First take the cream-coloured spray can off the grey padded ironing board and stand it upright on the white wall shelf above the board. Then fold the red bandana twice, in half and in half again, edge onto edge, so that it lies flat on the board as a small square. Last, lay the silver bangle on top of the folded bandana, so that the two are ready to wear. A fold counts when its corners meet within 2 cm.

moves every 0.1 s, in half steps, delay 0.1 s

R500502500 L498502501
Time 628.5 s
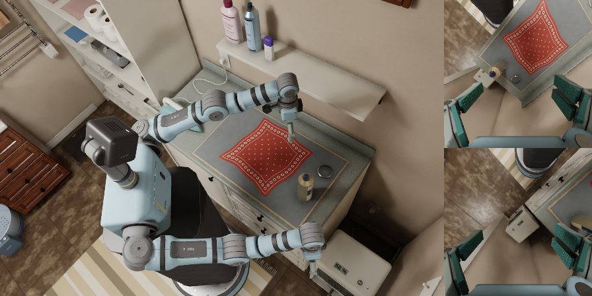C559 R513804309500600500493500600120e455765306 L506764415500600500493500600120e447718411

L499504498
L503514497495502497500
L513528496490506495500
L526542495483512490500
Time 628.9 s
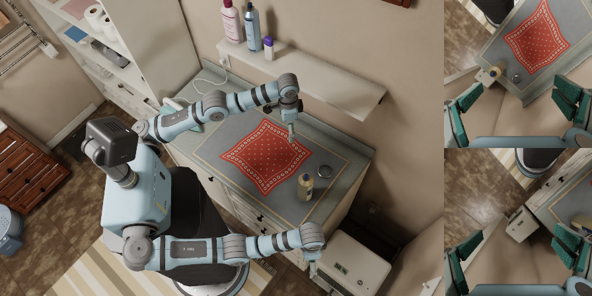C559 R513804309500600500493500600120e455765306 L507766415501600498494502600120e447719411

L535558492478516488500e514574521
L542574494472518483500e517592528
L543586496470522475500
L539592499468524470500
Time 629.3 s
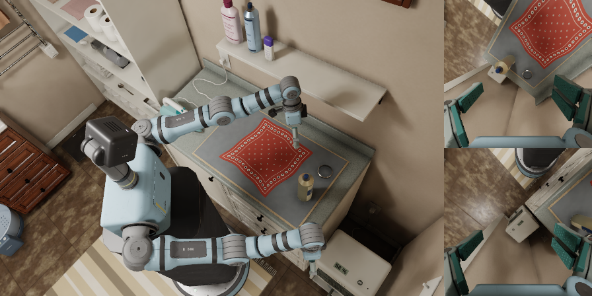C559 R513804309500600500493500600120e455765306 L514778413509598481507518598120e450732415

L529596500471526465500
L520596505476526459500
L510598512480522454500
L499594517485514450500
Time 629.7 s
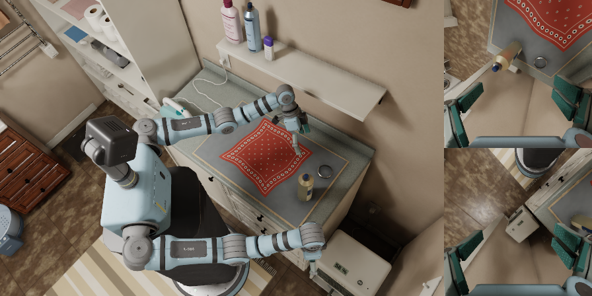C559 R513804310500600500493500600120e455764306 L519797414526588461531531590120e448758423

L487590520493508448500
L476578519497502447500
L465564514499500448500
L449548504500500450500
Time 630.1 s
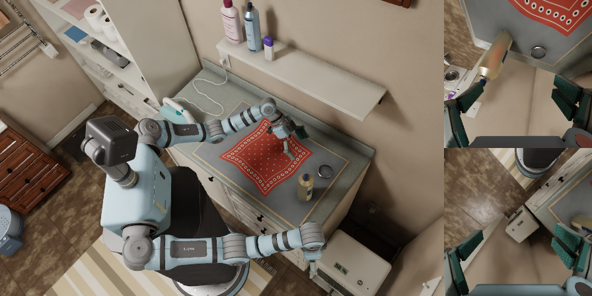C559 R513804310500600500493500600120e455764306 L516813418553572455545521587120e432786430

L437530491499502454500
L429514479497506461500
L427502471496508466500
L428494469494508471500
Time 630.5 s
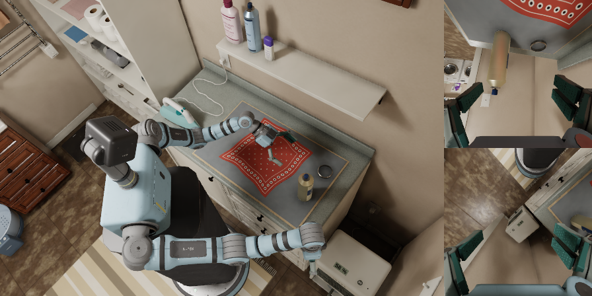C559 R513804310500600500493500600120e455764306 L504818416571554455550506586120e408803435

L434490467493508475500
L445488470492508481500
L457488475494506487500
L472492483495506491500
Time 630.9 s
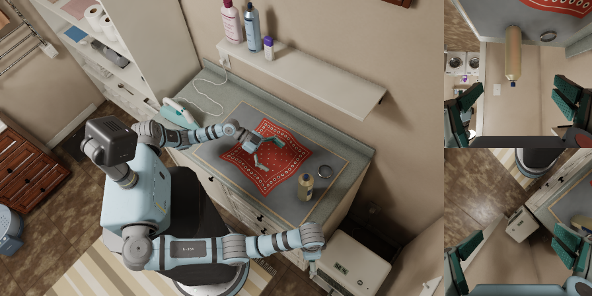C559 R513804310500600500493500600120e455764306 L492816410577541451554501584120e390808438

L487498491
hold
hold
hold
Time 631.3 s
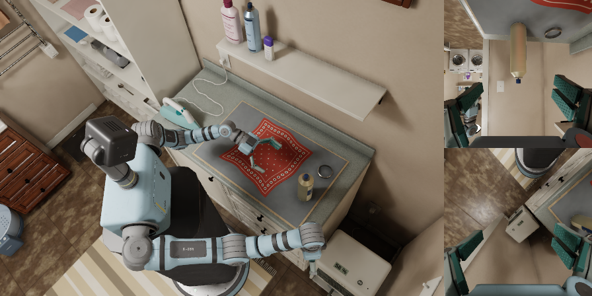C559 R513804309500600500493500600120e455764306 L488814408577537448556500583120e385808439

hold
hold
hold
L500504500
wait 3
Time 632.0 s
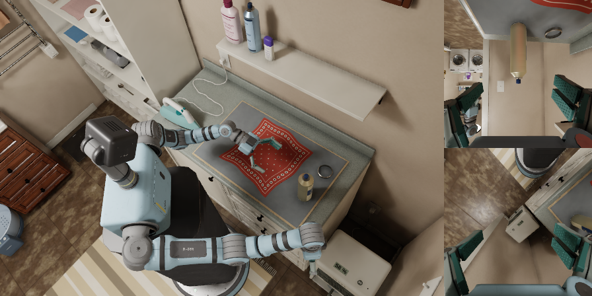C559 R513804310500600500493500600120e455764306 L488815408577537448556500583120e386808439

L514518492497500497484
L532538482495500491483
L549558469492500488500
L562572461490500486493
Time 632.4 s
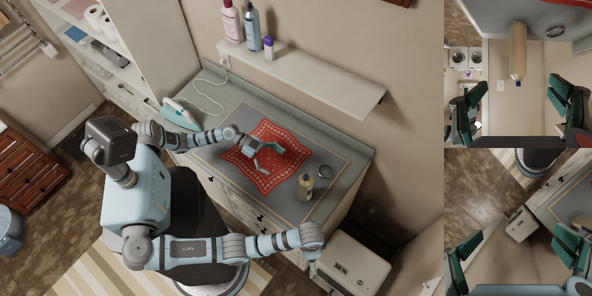C559 R513803310500600500493500600120e455764306 L491818406578534447556500583108e388810435

L572574454489498484500
L579568450492496488500
L580554447496494493500
L581540449499496498500
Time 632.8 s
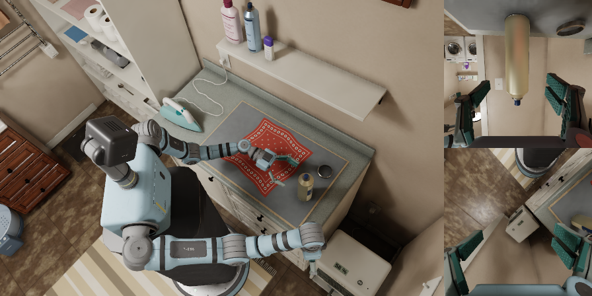C559 R513804309500600500493500600120e455765306 L505831397581522445556500583101e400811421

L570526453
L558518456503500503460
L535514471503500503460
L516508489502500501460
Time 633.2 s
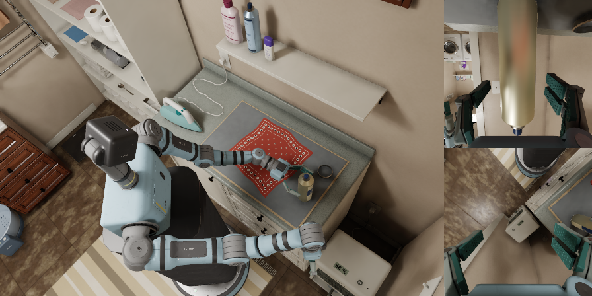C559 R513804309500600500493500600120e455765306 L519836387582520446555500583100e417805413

L502506499502498501462
hold
L501506502500500500500
L502504501
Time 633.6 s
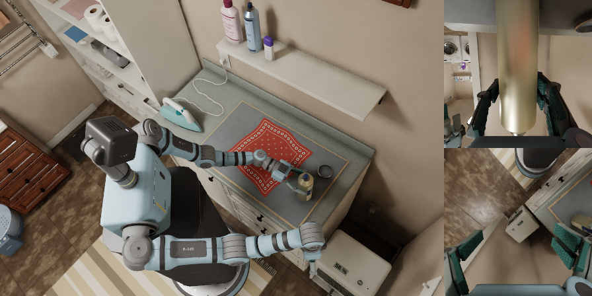C559 R513804310500600500493500600120e455764306 L521837386582521447555500584061e419803411

L502494501
L502482501
L502470499
L500470500
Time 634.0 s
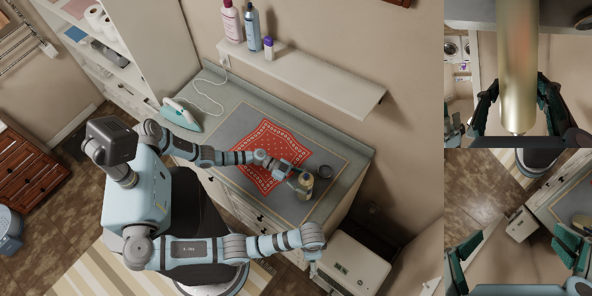C559 R513804309500600500493500600120e455764306 L521835386582522446555500583060e418804412

L500480500
L500492500
hold
hold
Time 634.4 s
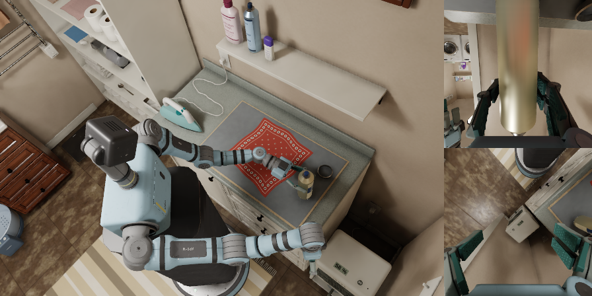C559 R513804310500600500493500600120e455764306 L521831386582521446555500583060e416805412

hold
hold
L503470503
L507436510498498501500
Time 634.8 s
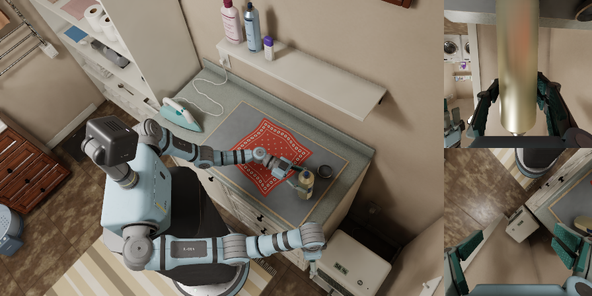C559 R513804310500600500493500600120e455764306 L522831386582521446555500583060e416805412

L514408519496494501500
L518394526496490499500
L520390532496488499500
L520384534497486497500
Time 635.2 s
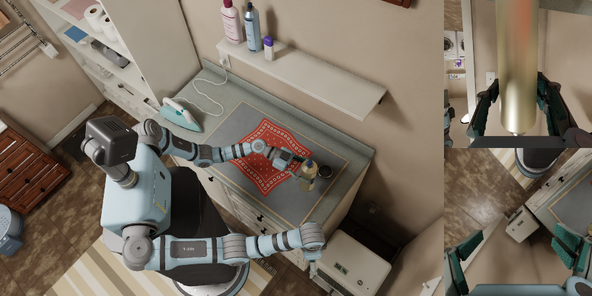C559 R513804310500600500493500600120e455764306 L525812390584522450551502586060e416805413

L518388534497486497500
L518386534498484499500
L516388535499482498500
L516390535499480498500
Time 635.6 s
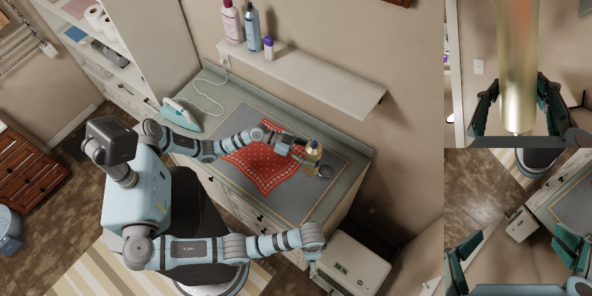C559 R513804310500600500493500600120e455764306 L528789398588522459541504591060e421801416

L518388534500480500500
L518386534499480502500
L518386534499480502500
L516384533496480501500
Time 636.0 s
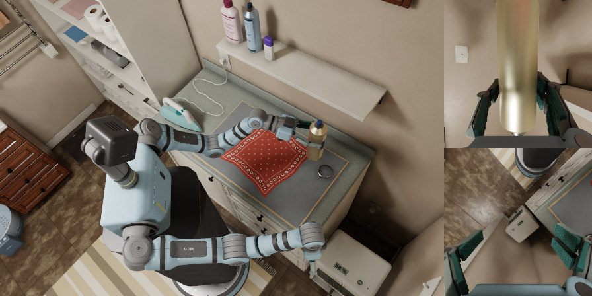C559 R513804310500600500493500600120e455764306 L532767405593524471528505596060e430793417

L516386533497480503500
L515386537497478503500
L517390543499476502500
L516396549500476500500
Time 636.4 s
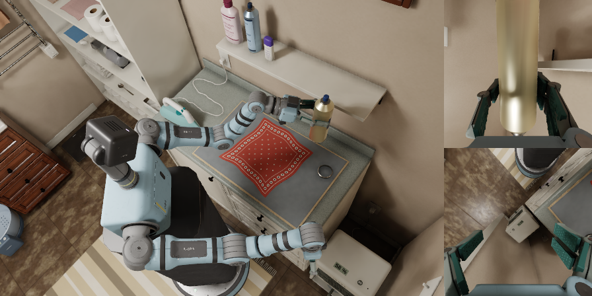C559 R513804310500600500493500600120e455764306 L536744413595526484514508599060e441778418

L520404561501474498500
L526412574505472494500
L533426584507470494500
L541440590508470493500
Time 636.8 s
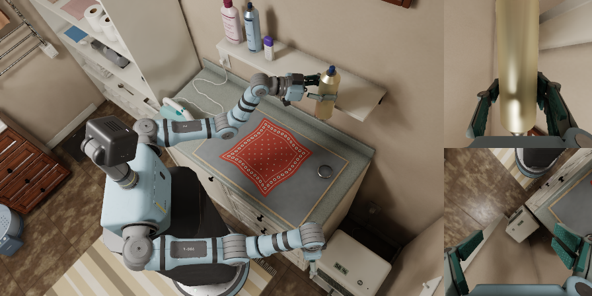C559 R513804309500600500493500600120e455764306 L541725426597525502496506600060e448761419

L552466585508474493500
L561490572509480495500
L548514544507488496500
L529528521
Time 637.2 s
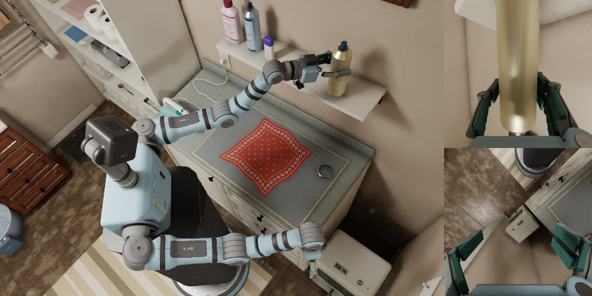C559 R513804310500600500493500600120e455765306 L551719441596522518481502598060e450745421

L512530505
L504528501502500499532
L500518500
hold
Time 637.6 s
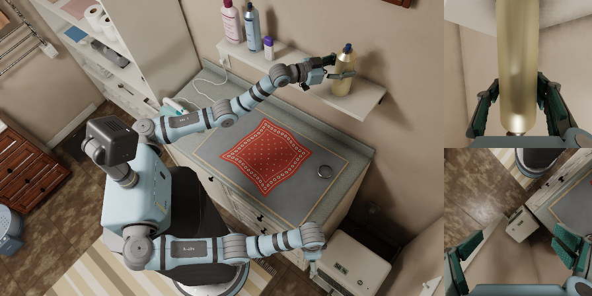C559 R513804310500600500493500600120e455764306 L556725444596520521479500598061e450744422

L498508501
hold
L500506500
hold
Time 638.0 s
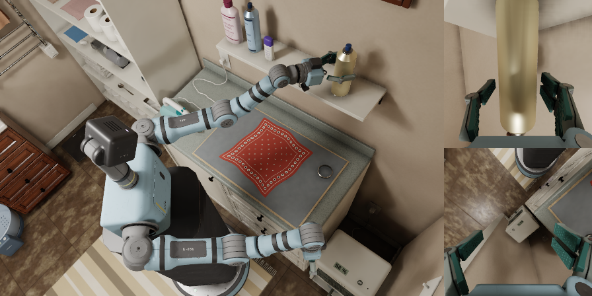C559 R513804310500600500493500600120e455764306 L556725444596520521479500598092e450745422

hold
hold
hold
hold
